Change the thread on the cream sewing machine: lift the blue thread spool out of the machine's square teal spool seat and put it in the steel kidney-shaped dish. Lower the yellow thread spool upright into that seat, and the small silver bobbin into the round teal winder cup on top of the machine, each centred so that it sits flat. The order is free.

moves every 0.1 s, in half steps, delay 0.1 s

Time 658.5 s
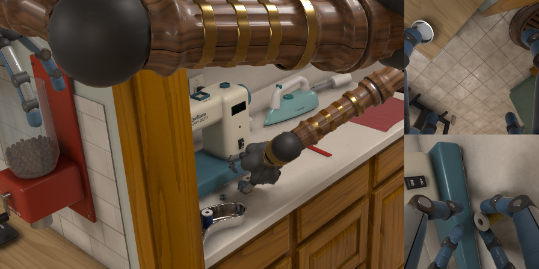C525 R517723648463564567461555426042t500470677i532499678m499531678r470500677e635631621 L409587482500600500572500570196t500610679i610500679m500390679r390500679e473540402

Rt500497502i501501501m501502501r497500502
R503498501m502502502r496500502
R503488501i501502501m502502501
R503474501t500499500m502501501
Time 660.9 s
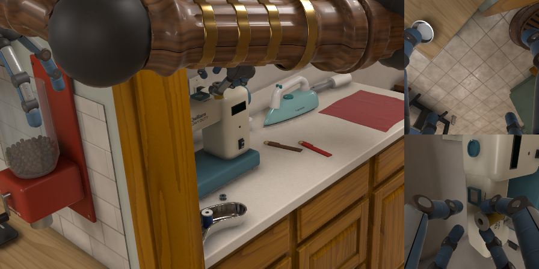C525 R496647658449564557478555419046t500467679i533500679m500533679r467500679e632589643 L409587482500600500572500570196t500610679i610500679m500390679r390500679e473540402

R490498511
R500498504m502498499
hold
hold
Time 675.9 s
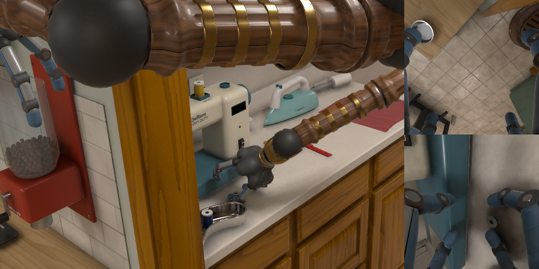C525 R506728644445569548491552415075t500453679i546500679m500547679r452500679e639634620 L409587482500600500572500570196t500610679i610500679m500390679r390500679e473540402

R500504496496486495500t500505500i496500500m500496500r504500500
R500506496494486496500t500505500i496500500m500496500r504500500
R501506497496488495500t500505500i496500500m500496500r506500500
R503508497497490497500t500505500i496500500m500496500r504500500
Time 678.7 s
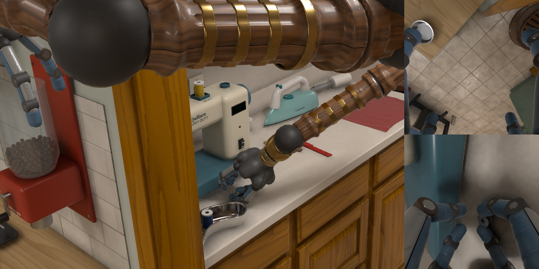C525 R506732642442573536506548413032t500475677i526499677m499527677r474500677e637628624 L409587482500600500572500570196t500610679i610500679m500390679r390500679e473540402

Rt500501500r502500500
Ri498501499
Rt500501499m501498499
hold
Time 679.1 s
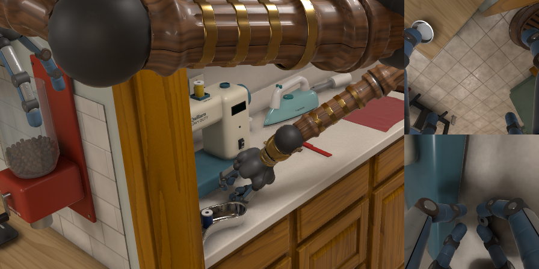C525 R506732642442573536506548413031t500476677i525499677m499526677r475500677e637628624 L409587482500600500572500570196t500610679i610500679m500390679r390500679e473540402

Rt500501500i498501499
hold
hold
hold
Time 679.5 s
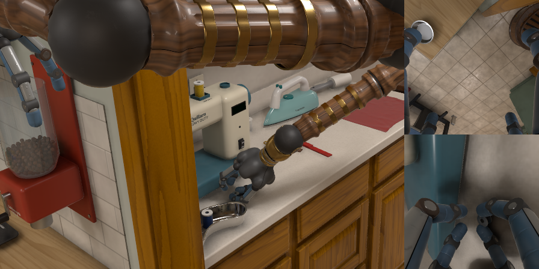C525 R506732642442573536506548413029t500477677i525499677m499526677r476500677e637628624 L409587482500600500572500570196t500610679i610500679m500390679r390500679e473540402

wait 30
R502498499
R502496499
R503482501
R504466500
R504450498
R504438498
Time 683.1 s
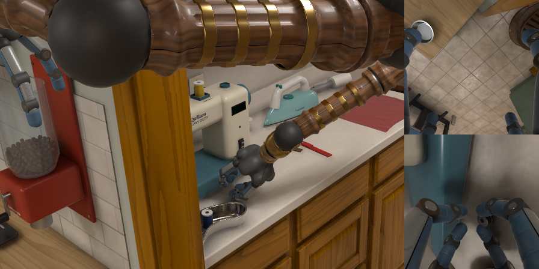C525 R506727642442573536506549413029t500477677i525499677m499526677r476500677e639625627 L409587482500600500572500570196t500610679i610500679m500390679r390500679e473540402

R503422501
R503408503499502498500
R506402504499504498500
R507400506500506500500e503446531
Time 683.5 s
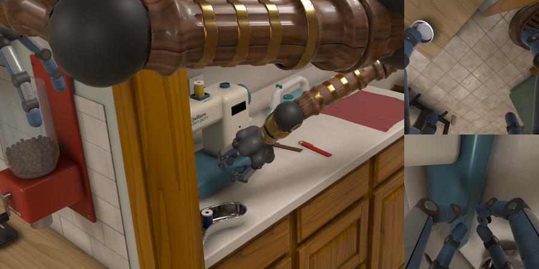C525 R506709643443573537505548413029t500477677i525499677m499526677r476500677e642615634 L409587482500600500572500570196t500610679i610500679m500390679r390500679e473540402

R508398507500510500500e502448528
R510398508498514501500e500452524
R513400509500514500500
R511398510500512500500
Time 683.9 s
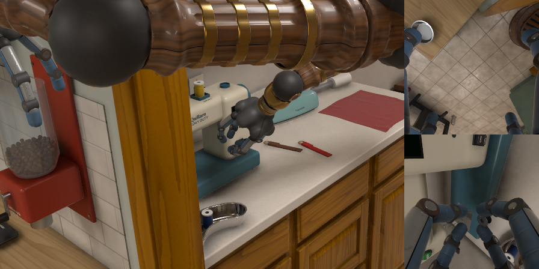C525 R508687644446573541498548412029t500477677i525499677m499526677r476500677e644604640 L409587482500600500572500570196t500610679i610500679m500390679r390500679e473540402

R511398510500514500500
R511402515500514500500
R510412526500512500500
R509424540500510500500
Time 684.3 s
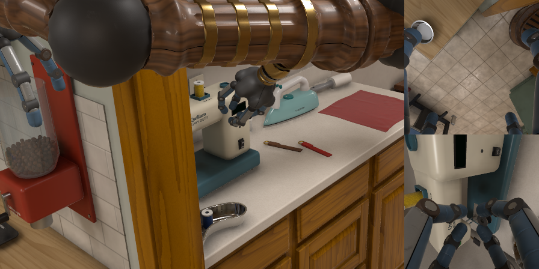C525 R510665648450573547490548413029t500477677i525499677m499526677r476500677e645595644 L409587482500600500572500570196t500610679i610500679m500390679r390500679e473540402

R508444556500508500500
R506464572500506500500
R504482586
R505494592
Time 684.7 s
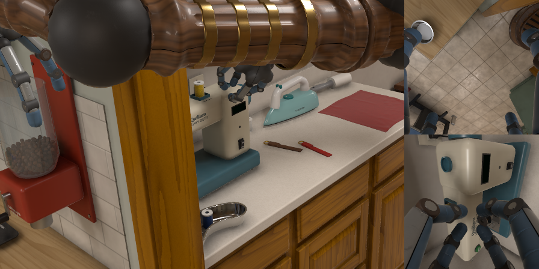C525 R511655661453573549485548414029t500477677i525499677m499526677r476500677e647588646 L409587482500600500572500570196t500610679i610500679m500390679r390500679e473540402

R505500583e502482505
R506500567
R506498548
R504498529
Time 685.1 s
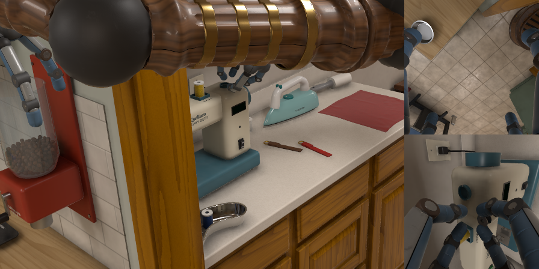C525 R512655679453573549485548414029t500477677i525499677m499526677r476500677e649585647 L409587482500600500572500570196t500610679i610500679m500390679r390500679e473540402

R504498514
R503498503
hold
hold
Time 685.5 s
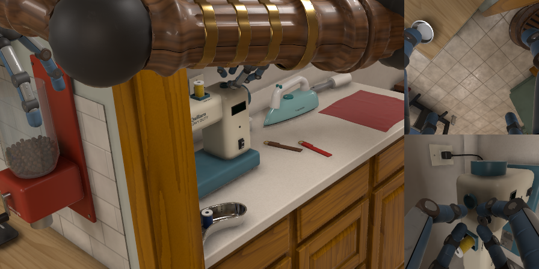C525 R512654681453573549485548414029t500477677i525499677m499526677r476500677e649585647 L409587482500600500572500570196t500610679i610500679m500390679r390500679e473540402

R496500511
R488500523
R483498530499500503500
R480498533
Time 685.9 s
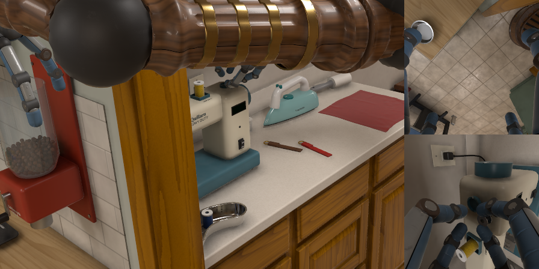C525 R509655686452573549485548414029t500477677i525499677m499526677r476500677e646585647 L409587482500600500572500570196t500610679i610500679m500390679r390500679e473540402

R480500533499500503500
R483500530
R491502519
R496506511
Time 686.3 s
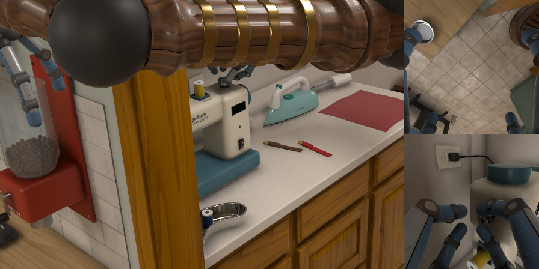C525 R504655692452573548484547413029t500477677i525499677m499526677r476500677e641585646 L409587482500600500572500570196t500610679i610500679m500390679r390500679e473540402

R502510505
R503510503
hold
R504500498498500501500
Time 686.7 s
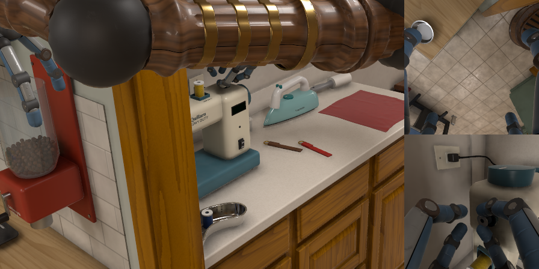C525 R504658693452573548484547413029t500477677i525499677m499526677r476500677e640586646 L409587482500600500572500570196t500610679i610500679m500390679r390500679e473540402

R504498498
Rm501498500r501500500
hold
Rt500498500i500501500m501500500r498500500
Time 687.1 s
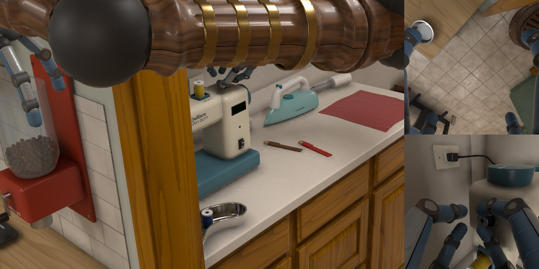C525 R504658693451573548484546413029t500477677i525499677m499526677r476500677e641586646 L409587482500600500572500570196t500610679i610500679m500390679r390500679e473540402

Rt500493501i504501501m501504501r494500501
Rt500491502i507501502m501506501r492500502
Ri508501502m500506501r493500502
Rt500496501i507501502
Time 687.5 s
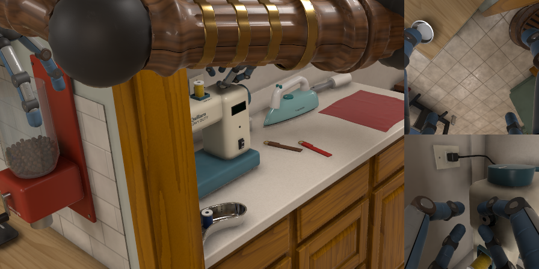C525 R504657693451573548484546413043t500469679i528499677m500531678r469500678e641586646 L409587482500600500572500570196t500610679i610500679m500390679r390500679e473540402

R504498500t500497500i509502502m500503500r497500500
R505486498t500492500i512501501m500507500r492500500
R510474493t500498500i506501501m500502500r497500500
R519470485t500494500i505500500m500506500r493500500
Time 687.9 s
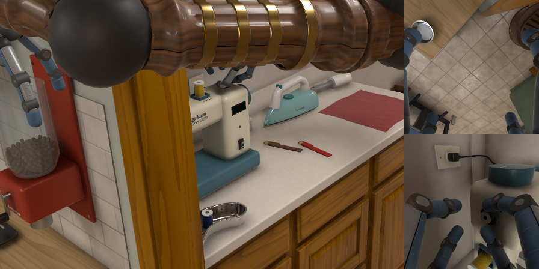C525 R504655692451573548484547413054t500463679i540500679m500537678r463500679e642585646 L409587482500600500572500570196t500610679i610500679m500390679r390500679e473540402

R528470474t500497500i501500500m500503500r497500500
R540470462t500492500i506500499m500509500r492500500e529484506
R553472452t500488500i510500499m500512500r488500500e543484507
R561478441t500485500i515500500m500516500r484500500
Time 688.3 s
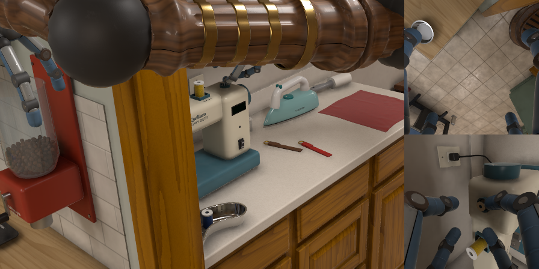C525 R512648684451573548484547413071t500454679i545500679m500545678r455500679e651582648 L409587482500600500572500570196t500610679i610500679m500390679r390500679e473540402

R565484435t500483500i517500500m500518500r482500500
R558488443t500483500i518500500m500518500r482500500
R547492454t500487500i514500500m500514500r486500500
R535496466
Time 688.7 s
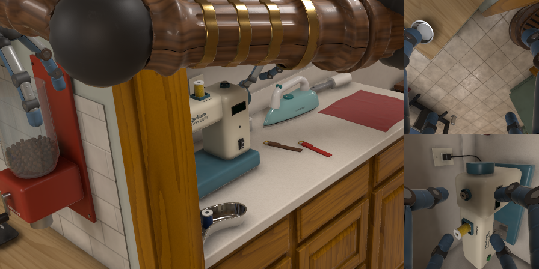C525 R524645671451573548484547413113t500433679i566500679m500566679r434500679e663582648 L409587482500600500572500570196t500610679i610500679m500390679r390500679e473540402

R523498479
R513500490
R505500498500500500500
hold
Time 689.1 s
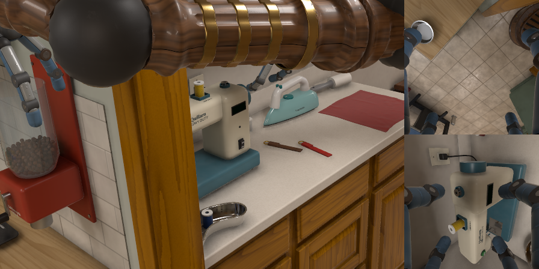C525 R527645669451573548484547413119t500430679i569500679m500569679r431500679e665583648 L409587482500600500572500570196t500610679i610500679m500390679r390500679e473540402

hold
hold
hold
hold
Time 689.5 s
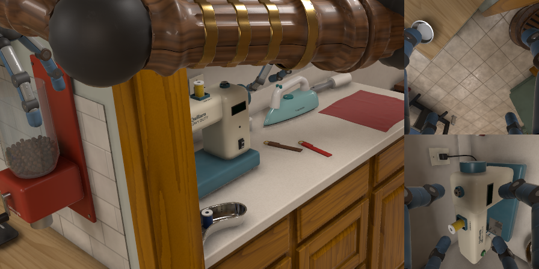C525 R527645669451573548484547413119t500430679i569500679m500569679r431500679e665583648 L409587482500600500572500570196t500610679i610500679m500390679r390500679e473540402

hold
hold
hold
